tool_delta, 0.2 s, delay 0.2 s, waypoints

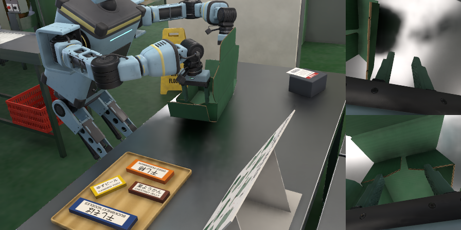R 42 619 1250, 5 99 10, -92 0 39, 75. L 199 610 1636, -10 97 -21, 37 23 90, 34. Base. Camera 710, -4 48 88, 100 8 0

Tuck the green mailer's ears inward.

R501501508499500501501 L498500502500500500499 B500500500
